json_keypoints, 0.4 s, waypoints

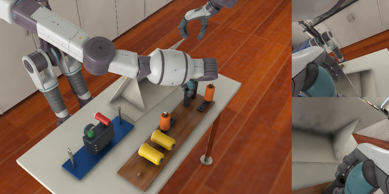R 665 231 109, 0 0 -100, -76 65 0, 21, tips 22 38 152, 33 81 154, 8 78 154. L 584 368 326, 0 0 -100, 95 31 0, 42, tips 22 -27 154, 34 -89 155, 9 -89 155. Base. Camera 1124 -718 1080, -43 57 -70, 80 60 0
{"right": {"points": [664.8, 231.1, 229.2, 680.3, 217.8, 109.2, 649.2, 244.1, 109.2], "thumb": [21.9, 38.3, 152.2], "index": [33.3, 80.6, 154.3], "middle": [8.5, 78.1, 153.6]}, "left": {"points": [584.0, 368.2, 445.8, 613.7, 377.9, 325.9, 554.9, 358.9, 325.8], "thumb": [21.5, -27.0, 153.7], "index": [33.8, -89.1, 154.9], "middle": [8.9, -89.5, 154.8]}, "base": [0.0, 0.0, 0.000]}

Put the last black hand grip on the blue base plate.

{"right": {"points": [664.7, 231.2, 249.8, 674.6, 222.7, 129.8, 654.7, 239.5, 129.8], "thumb": [23.8, 62.2, 144.6], "index": [31.6, 67.2, 150.1], "middle": [7.9, 66.3, 149.8]}, "left": {"points": [583.9, 368.2, 445.9, 613.4, 377.8, 326.0, 554.9, 358.9, 325.9], "thumb": [21.7, -27.0, 153.7], "index": [33.8, -89.2, 154.9], "middle": [8.8, -89.6, 154.7]}, "base": [-0.1, 0.2, 0.000]}
